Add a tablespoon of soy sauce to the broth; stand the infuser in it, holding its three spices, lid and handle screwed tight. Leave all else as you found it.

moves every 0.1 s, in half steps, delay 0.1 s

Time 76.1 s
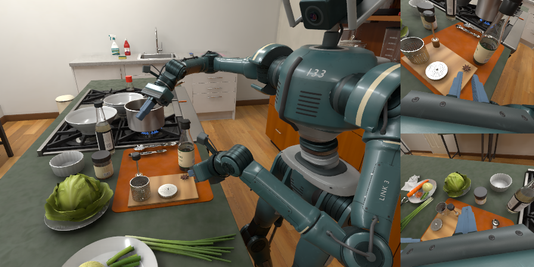C526 R447580444444562445430501572000e511553541 L495612412451558565579499561022e579607336

hold
L483516521500500500526
L468532542
L465540550
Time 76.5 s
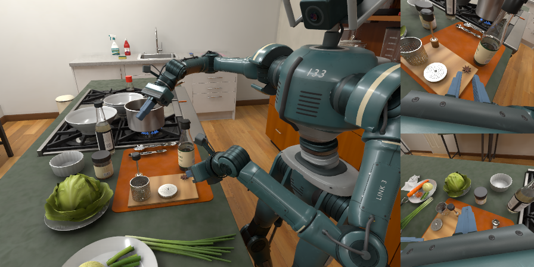C526 R447580444444562445430501572000e511553541 L493614415451558565579499561030e578608337

L467540544
L478534532
L489528519
L494516508
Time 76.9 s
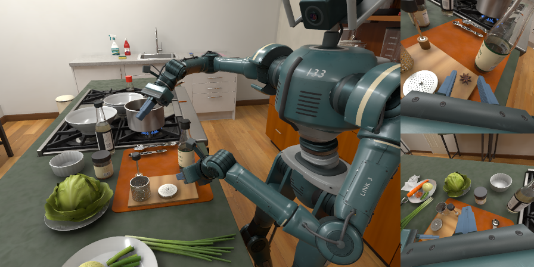C526 R447580444444562445430501572000e511553541 L487622423451558565579499561048e573610346

hold
hold
hold
L501500498500500500497
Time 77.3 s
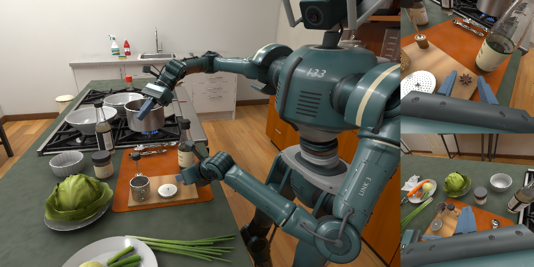C526 R447580444444562445430501572000e511553541 L486624424451558565579499561048e573611347

hold
L500500500500500500497
hold
L500500500500500500497
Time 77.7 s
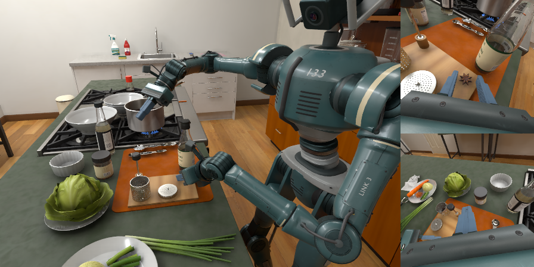C526 R447580444444562445430501572000e511553541 L487624424451558565579499561042e573611347

hold
L500500500500500500497
hold
L500500500500500500497
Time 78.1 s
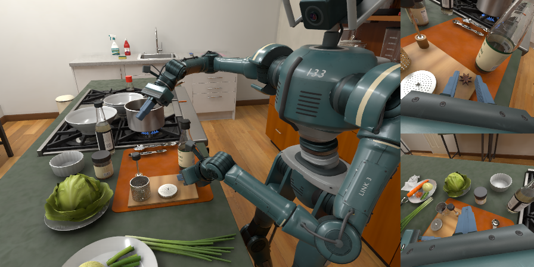C526 R447580444444562445430501572000e511553541 L487624424451558565579499561036e573611347

hold
L500500500500500500497
hold
L500500500500500500497
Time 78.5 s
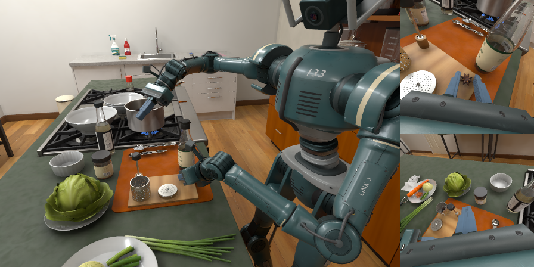C526 R447580444444562445430501572000e511553541 L487624424451558565579499561030e573611347

hold
L500500500500500500497
hold
L500500500500500500497
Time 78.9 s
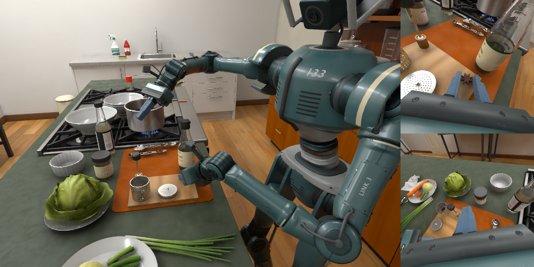C526 R447580444444562445430501572000e511553541 L487624424451558565579499561028e573611347

hold
L498484499
L496454498
L482436487495502496500e462476497
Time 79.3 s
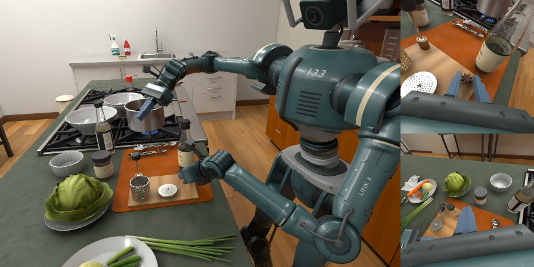C526 R447580444444562445430501572000e511553541 L486621424451558565579499561028e573611347

L459438469491502491500
L439450457486502489500
L426462446482502487500
L422474442480502486500
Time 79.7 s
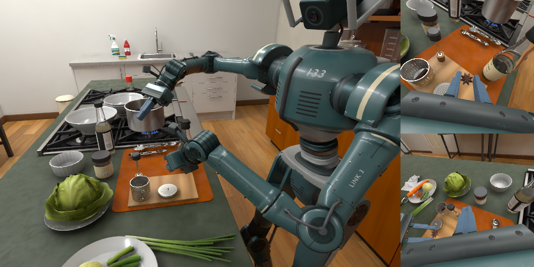C526 R447580444444562445430501572000e511553541 L478610418455565561580499560028e561602346

L421482439480502486500
L427490444482502487500
L439500452485502490500
L460506467489502495500
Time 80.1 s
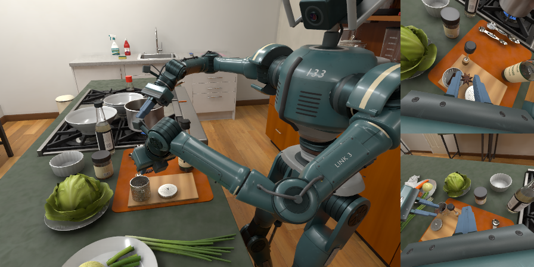C526 R447580444444562445431501572000e511553541 L459605404464578551581499558028e546586348

L481504484495500497500
L494502495
L498500499
hold
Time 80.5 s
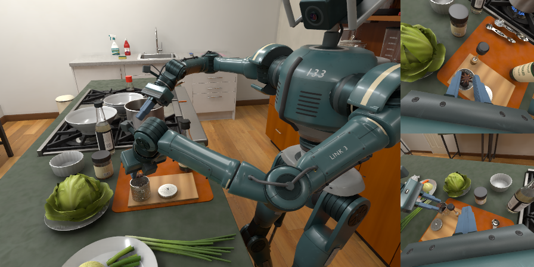C526 R447580444444562445430501572000e511553541 L455606401466581548581500558028e542581350

hold
L496516500
L494528499
L496520500
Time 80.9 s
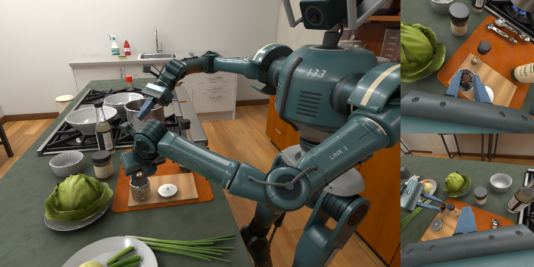C526 R447580444444562445430501572000e511553541 L454608401466581548581500558028e542581351

hold
hold
R500500500500500500540 L500500500500500500506
R500500500500500500540
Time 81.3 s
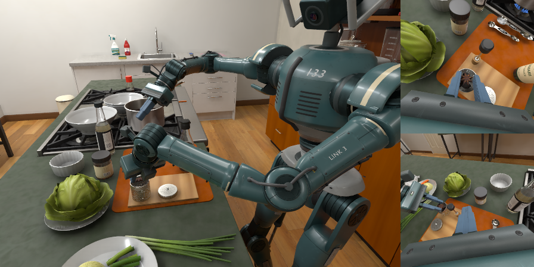C526 R447580444444562445430501572000e511553541 L454610401466581548581500558028e542582351

R500500500500500500540
R500500500500500500540
R500500500500500500540
R500500500500500500540
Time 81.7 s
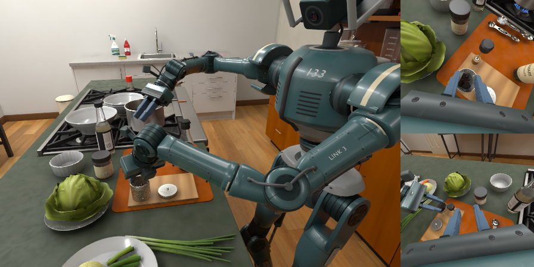C526 R447580444444562445430501572034e511553541 L454610401466581548581500558034e542582351

R500500500500500500539
hold
hold
hold
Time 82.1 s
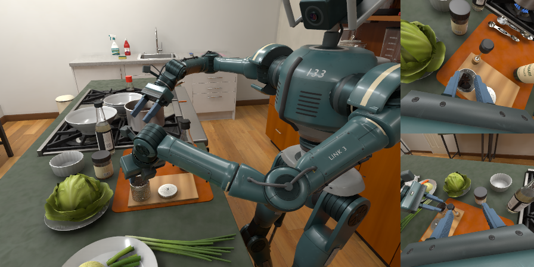C526 R447580444444562445430501572070e511553541 L454610401466581548581500558034e542582351

hold
hold
R502502496501500498500 L501496498
R511508481509502491500 L504474495503498504500
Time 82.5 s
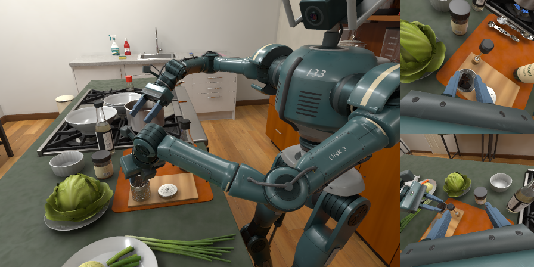C526 R447580444444562445430501572078e511553541 L454610401466581548581500558034e542582351

R525514463517502484500 L508454488507496508500
R533518451522502477500 L516468477516494512500e533530469
R534520448526502475500 L524494469523492518500
R538522445526502475500 L526504466525492521500
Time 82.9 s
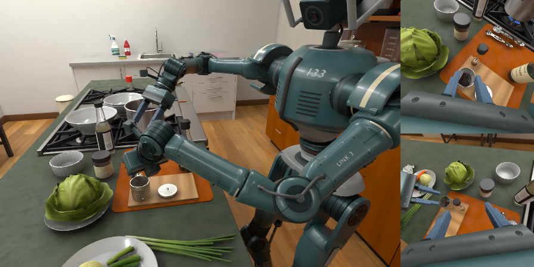C526 R453584435453576455432501573078e504553532 L457603398458574553579501561034e546584347

R538520445526504475500 L526504466527492522500
R537520447526504475500 L527504467527492522500
R537520447527504473500 L528506465525492521500
R537518447526504475500 L529518463525490521500
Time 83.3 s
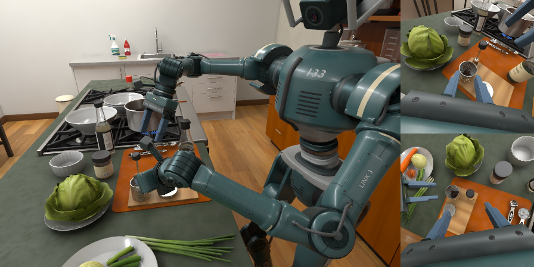C526 R461588423469591472434501575078e493551513 L463604390444554563575501566034e561597339

R537518447524502474500 L526530464525490521500
R538522445524502474500 L524534469520494519500
R537528447526502475500 L518532477515496514500
R533554456521502479500e499510415 L509520486510496507500
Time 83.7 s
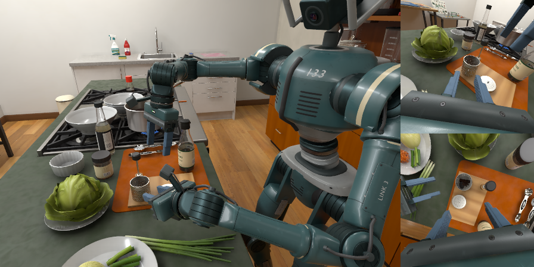C526 R469593410489599490435501576078e487550492 L468610382434534566571500571034e576607338

R525578468515502483500e504528442 L503508495505498504500
R513578482507502490500e504532469
R504564493
R501538498500500500500 L501500503
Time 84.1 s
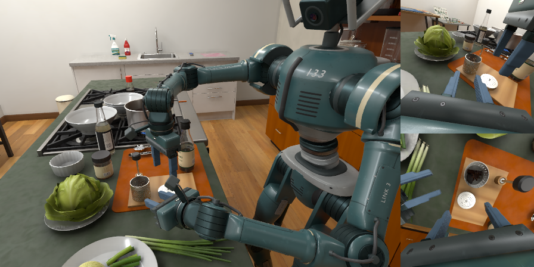C526 R473608404500600500436500577078e487554478 L469612381432530567570499572034e580610339

R500514500
R500502500
hold
hold
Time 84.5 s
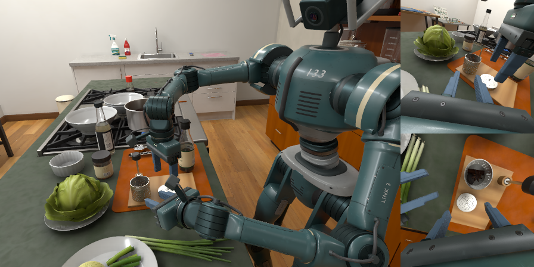C526 R473612404500600500436500577078e488557477 L469612381432530567570499572034e580610339

hold
hold
Re498480499
Re497462501
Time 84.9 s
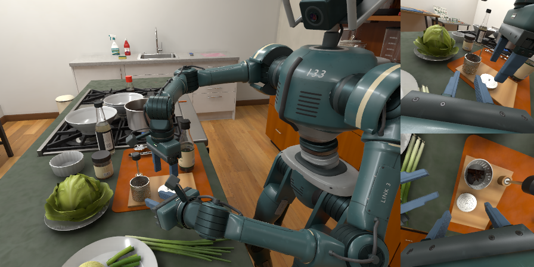C526 R473612404500600500436500577078e488557478 L469612381432530567570499572034e580610339

hold
hold
hold
R502524501
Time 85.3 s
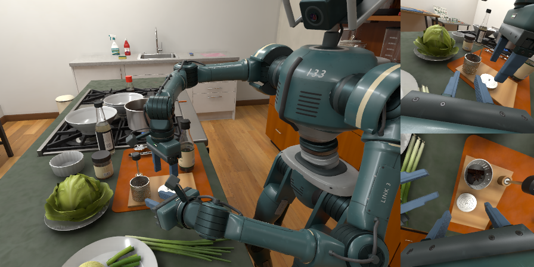C526 R473612404500600500436500577078e487552477 L469612381432530567570499572034e580610339

R503548499
R504554497
R504548497
R503538499e502510496
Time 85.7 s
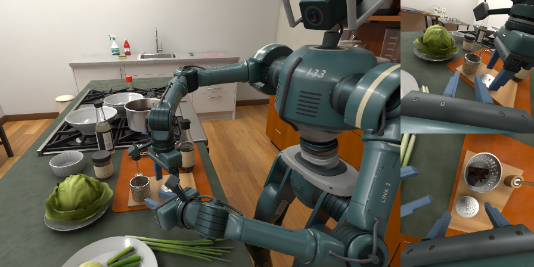C526 R474620404500600500436500577078e488556477 L469612381432530567570499572034e580610339

R500528500e501506494
R500514500
hold
R500500500
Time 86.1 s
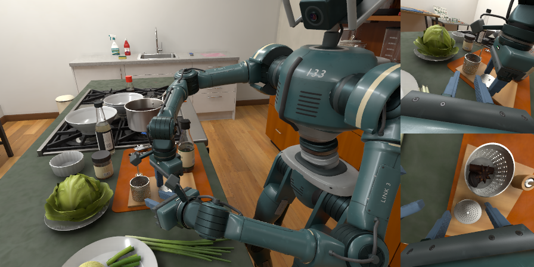C526 R474626404500600500436500577078e488558476 L469612381432530567570499572034e580610339

hold
R500500500500500500470
hold
hold
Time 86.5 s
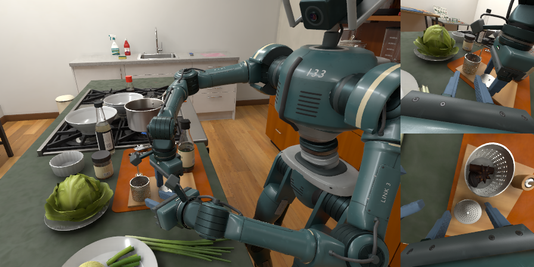C526 R474626404500600500436500577078e488558476 L469612381432530567570499572034e580610339

hold
hold
hold
hold
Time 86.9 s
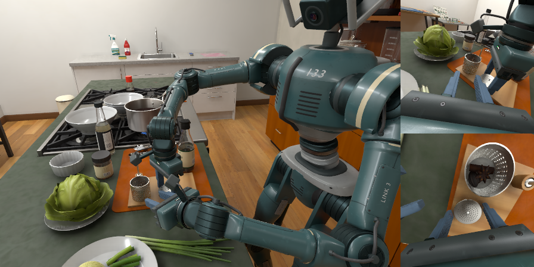C526 R474626404500600500436500577068e488558476 L469612381432530567570499572034e580610339

hold
hold
hold
R500474500 L500500500500500500540
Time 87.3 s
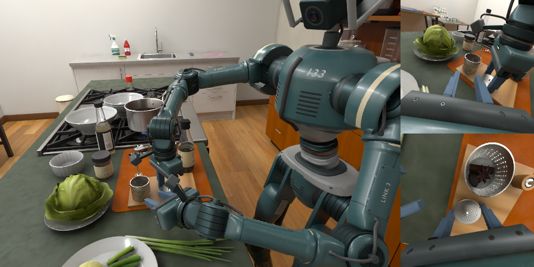C526 R474626404500600500436500577059e488558476 L469612381432530567570499572034e580610339

R500444500 L500500500500500500540
R500428500 L500500500500500500540
R496426500 L498502504500500500538
R478438496 L484510523
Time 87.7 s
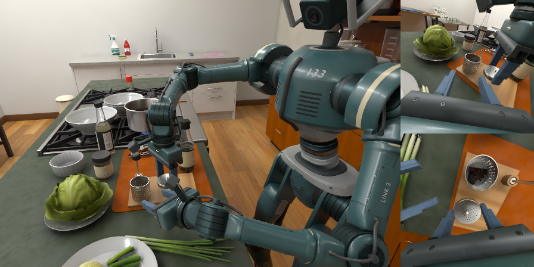C526 R474614404500600500436500577059e487554477 L469612381432530567570499572058e580610339

R457454492 L471520546
R436480489 L460528559
R425502486 L457528561
R435510488 L459524553500502500500
